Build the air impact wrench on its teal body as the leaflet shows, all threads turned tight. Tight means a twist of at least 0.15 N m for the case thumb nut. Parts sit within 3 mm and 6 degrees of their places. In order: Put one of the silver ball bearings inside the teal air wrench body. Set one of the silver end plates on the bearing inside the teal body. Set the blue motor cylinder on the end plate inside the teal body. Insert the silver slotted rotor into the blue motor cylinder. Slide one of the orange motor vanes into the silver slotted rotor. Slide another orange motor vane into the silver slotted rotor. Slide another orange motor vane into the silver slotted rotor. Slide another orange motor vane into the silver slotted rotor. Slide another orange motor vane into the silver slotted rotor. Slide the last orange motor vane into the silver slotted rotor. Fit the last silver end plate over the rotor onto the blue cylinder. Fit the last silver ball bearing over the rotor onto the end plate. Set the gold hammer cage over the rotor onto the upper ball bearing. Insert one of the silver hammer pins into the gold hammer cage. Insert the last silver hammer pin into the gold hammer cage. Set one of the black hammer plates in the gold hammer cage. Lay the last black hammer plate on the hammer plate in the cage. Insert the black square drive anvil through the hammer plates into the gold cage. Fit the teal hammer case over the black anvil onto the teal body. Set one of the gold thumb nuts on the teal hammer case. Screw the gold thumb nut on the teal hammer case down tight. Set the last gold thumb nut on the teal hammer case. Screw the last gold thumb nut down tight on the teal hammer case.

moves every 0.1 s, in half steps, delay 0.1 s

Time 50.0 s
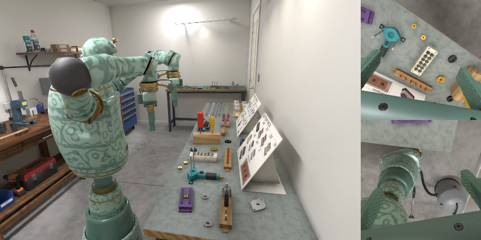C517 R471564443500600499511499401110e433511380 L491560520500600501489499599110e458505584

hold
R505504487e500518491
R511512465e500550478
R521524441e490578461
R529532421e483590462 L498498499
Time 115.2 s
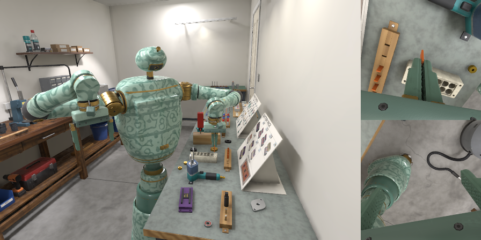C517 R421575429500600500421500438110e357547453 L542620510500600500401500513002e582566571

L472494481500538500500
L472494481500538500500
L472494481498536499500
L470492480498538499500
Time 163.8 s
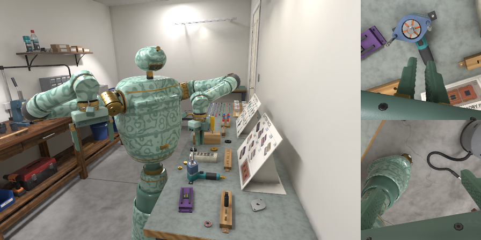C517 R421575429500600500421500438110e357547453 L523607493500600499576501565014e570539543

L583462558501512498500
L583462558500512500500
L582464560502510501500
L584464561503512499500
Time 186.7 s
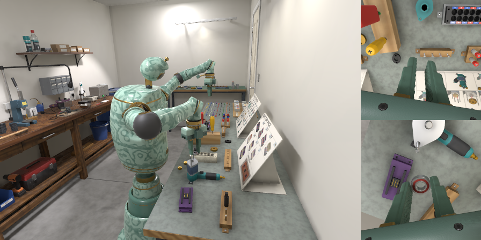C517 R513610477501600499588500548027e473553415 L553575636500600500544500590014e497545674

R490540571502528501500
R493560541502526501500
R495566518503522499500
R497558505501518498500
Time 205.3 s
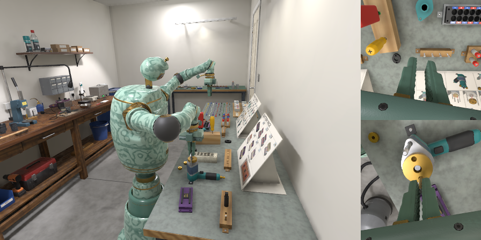C517 R510620489499600499595500469006e486560421 L553575636500600500544500590014e497546674

R498510499
hold
hold
R500500500500500500511
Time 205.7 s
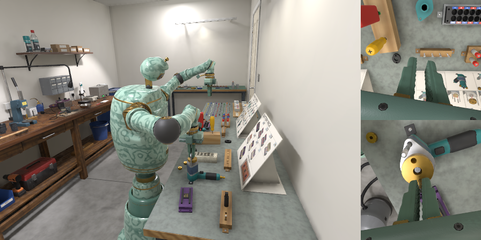C517 R510623489500600500595500469006e486562421 L553575636500600500544500590014e497546674

hold
hold
hold
R498488499
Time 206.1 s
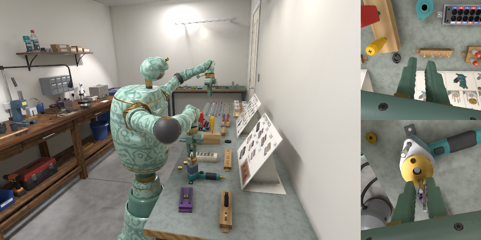C517 R510623489500600500595500469017e486562421 L553575636500600500544500590014e497546674

R498464499500502500500
R505446487500504500500
R514440464500504500500
R522458439500506500503
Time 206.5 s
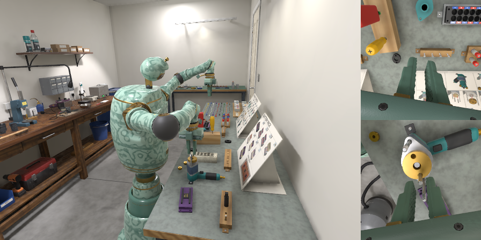C517 R510616488500600499595500468017e484558420 L553575636500600500544500590014e497546674

R528486418500506500500
R532510406500506500500
R533524405
R532530406498504499500
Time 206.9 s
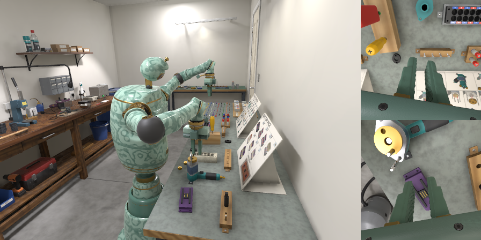C517 R516612472500600500593500464020e471559414 L553575635500600500544500590014e497546674

R532532406498506499500
R534532407498506499500
R534532407498506499500
R534530407498504499503
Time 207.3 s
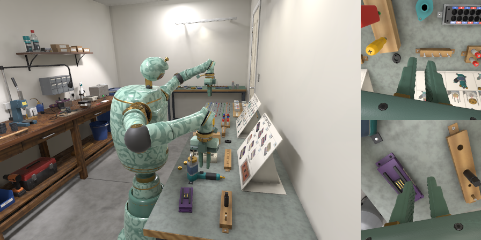C517 R523618452500600500592500460020e462565411 L553575636500600500544500590014e497546674

R533530405498504499500
R532532406498506499500
R533532409498506499500
R533534409498504499500
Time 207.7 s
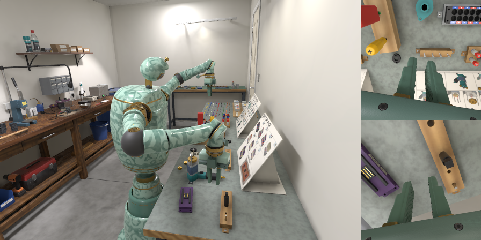C517 R530625432500600501590501457023e460568410 L553575635500600500544500590014e497546674

R532538415498504499500
R524546431498504499500
R514550460498504499500
R506542483
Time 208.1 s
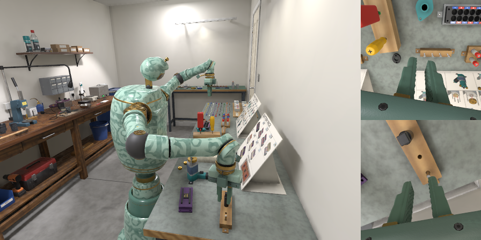C517 R536633415499600501589501454023e464570411 L553575635500600500544500590014e497546674

Re508500502
hold
hold
hold
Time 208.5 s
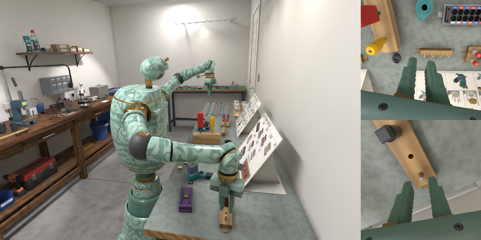C517 R537638412500600500588500453023e465571412 L553575635500600500544500590014e497545674

R500500500
hold
R500500500
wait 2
R499500502
hold
R500502500
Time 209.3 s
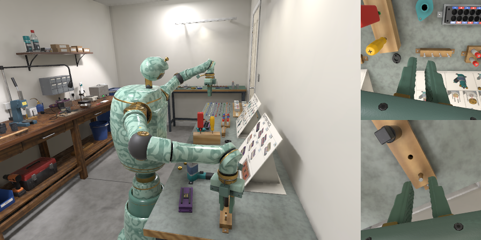C517 R537639413500600500588500453023e465571412 L553575635500600500544500590014e497545674

R500518500
R498534499
R498538499
R500534500
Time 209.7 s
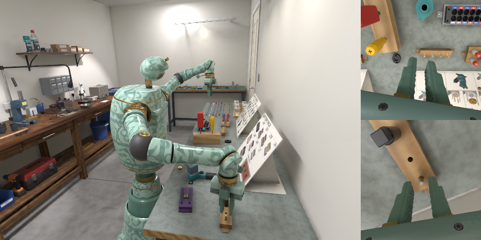C517 R537643413500600500588500453023e466572412 L553575636500600500544500590014e497545674

R500518500
hold
hold
R500500500500500500477
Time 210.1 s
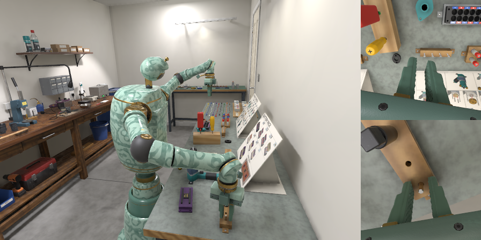C517 R537647413500600500588500453023e466574412 L553575635500600500544500590014e497545674

R500500500
hold
hold
R500496500
R500484500
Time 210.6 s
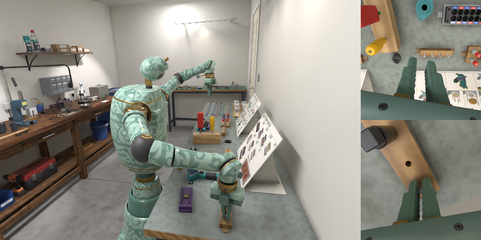C517 R537647413500600500588500453006e467574412 L553575635500600500544500590014e497545674

R500470500
R500464500
R500466500
R497478501
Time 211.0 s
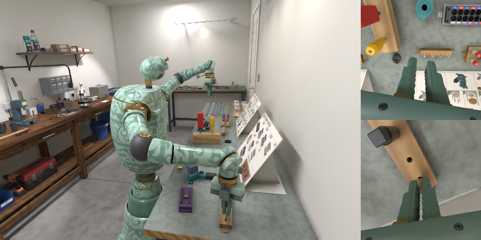C517 R538641413500600500588500453006e466572412 L553575636500600500544500590014e497545674

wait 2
R500500500
R500496500
R500476500
R498452504500498500500
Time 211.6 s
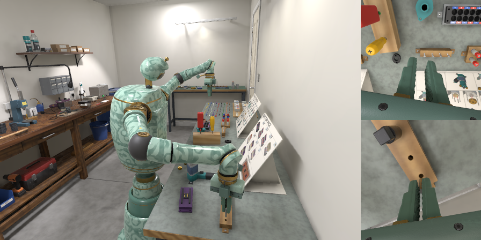C517 R537640413500600500588500453006e465572412 L553575635500600500544500590014e497545674

R494432520500496500500
R488426541500496500500
R480444566500496500500
R473464587502494501500
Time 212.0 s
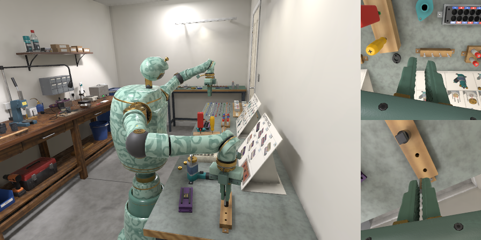C517 R536627417500600500589500455006e463568411 L553575635500600500544500590014e497545674

R470476599502494501500
R469476601502496501500e500484500
R468478598502496501500
R469478601502494501500
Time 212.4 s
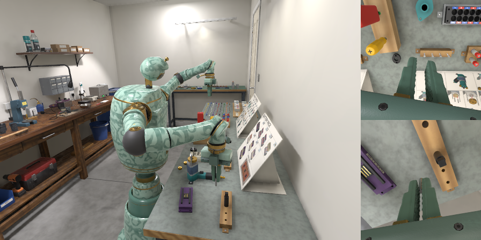C517 R531620436500600499591499458006e461566411 L553575635500600500544500590014e497545674

R468478603
R469476601502496501500
R469478601502494501500
R469478601502494501500
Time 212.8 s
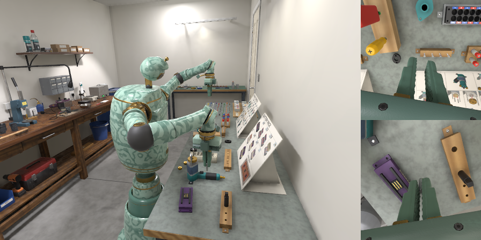C517 R524615457501600499592499461006e466563412 L553575635500600500544500590014e497545674

R469478601502496501500
R469478601502496501500
R468480603502494501500e569460540
R470488599501494503500
